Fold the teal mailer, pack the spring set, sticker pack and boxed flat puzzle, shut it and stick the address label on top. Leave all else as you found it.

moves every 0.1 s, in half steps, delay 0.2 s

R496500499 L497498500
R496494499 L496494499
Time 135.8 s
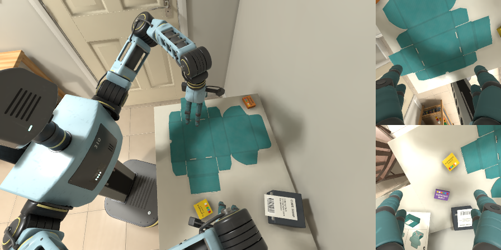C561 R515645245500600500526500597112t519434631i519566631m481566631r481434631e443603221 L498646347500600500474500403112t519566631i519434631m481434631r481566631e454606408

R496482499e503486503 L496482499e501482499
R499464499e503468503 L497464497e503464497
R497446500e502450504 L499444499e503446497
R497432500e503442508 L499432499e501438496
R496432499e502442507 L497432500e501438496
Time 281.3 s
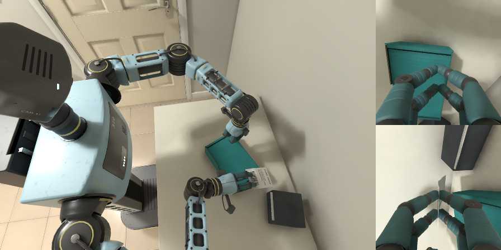C561 R545677288591533524468594491000t518495631i519506630m481505631r481494631e490628204 L537682333501600500582500557000t519505631i519493632m481494631r481507631e481622386

R447502571500462503500 Li500505498
R469500539500478500500 Li500505498
hold
Lt500497499
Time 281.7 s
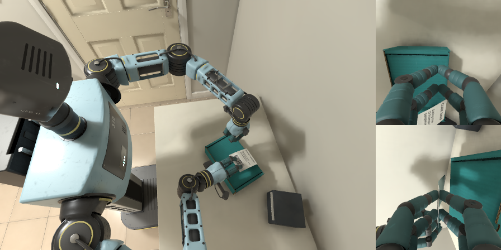C561 R535677301582534545470594484000t518495631i519506630m481505631r481494631e491628206 L538682334500600500586500551000t519505631i519493631m481494631r481507631e482622386

Lr500496498
Li500504498
R499506501500502500500 L507498487t500497498
R500514503500508500500 L520500464
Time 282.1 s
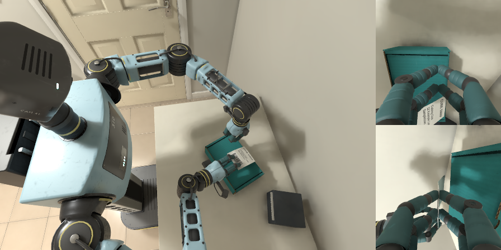C561 R533677303581534548471594483000t518495631i519506630m481505631r481494631e491628206 L538682334500600501586500551000t519505631i519493631m481494631r481507631e482622386

R500522503499510501500 L535500439
R499526501 L543502425t500498499
R496528499497504506500 L544504421
R493526496496500510500 L544504421
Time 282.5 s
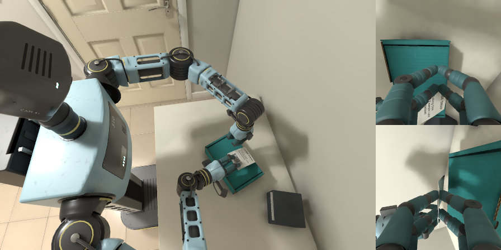C561 R534679303582534546470594483000t518495631i519506630m481505631r481494631e492630208 L540682330499600501586500551000t519505631i519493631m481494631r481507631e484622380

R490524496493500516500 L536516435
R489522495491500519500 L524534457m500503498
R489518498489500520500 L511550477
R490512499488500519500 L504552493
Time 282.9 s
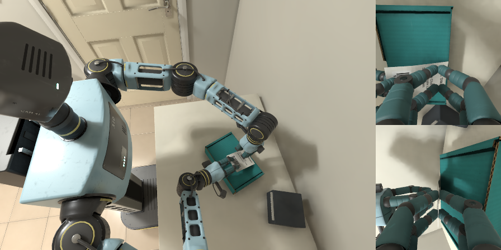C561 R533684303581540544464592481000t518495631i519506630m481505631r481494631e492631209 L549684316499600501586501551000t519506631i519493631m481494631r481507631e487622362

R492506500491500516500 L501544499
L499536501t500498499
L497526500i500503498
Lt500496498i500506497m500506497r500494497
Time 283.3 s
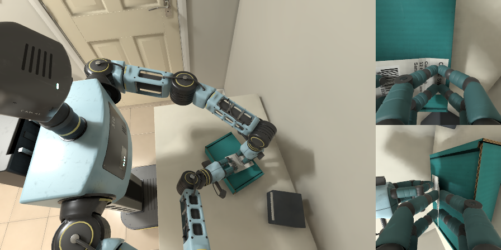C561 R532687302576551541455586476000t518495631i519506630m481505631r481494631e493629210 L550692314499600501586500551000t519505631i519493631m481494631r481506631e486626355

Lt500492497i500513494m500513494r500488495
Lt500490495i500516492m500516492r500485493
Lt500490496m500515493
Li500516493m500515493
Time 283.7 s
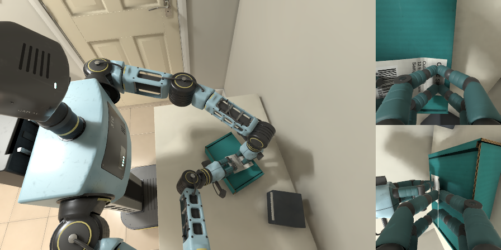C561 R531687302575552540454586476000t518495631i519506630m481505631r481494631e493628210 L550693314500600500586500551000t519504630i519493630m481494630r481505629e486627354

R500500500
hold
Lt500490496i500517493m500516493
hold
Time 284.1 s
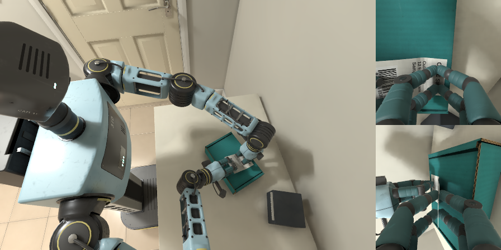C561 R531687302575552540454586476000t518495631i519506630m481505631r481494631e493629210 L550693314500600501586500551000t519504630i519493630m481494630r481505629e486627353

R500500500
Li500517492
Rt500509495r500517490 Li500516492m500515492
Rt500508495i500487493m500484491r500516490 Lt500491495r500486493
Rt500508496i500488494m500486492r500515491 Li500515492m500514492r500487493
Rt500503498i500495497m500494496r500506496 Lr500486493
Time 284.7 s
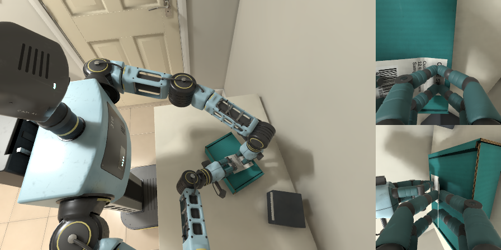C561 R531687302576552540454586476000t518495631i519506630m481505631r481494631e493629210 L550693314500600501586500551000t519504630i519493630m481495630r481505630e486627353

R499498499500498500500t500499500i500502500m500502500r500498500 Lt500490496m500514493
R499496499t500496500i500505500m500504500r500496500 Li500516493
Rt500494500i500506500m500506500r500494500 Lm500515493
Rt500488500i500513500m500514500r500488500
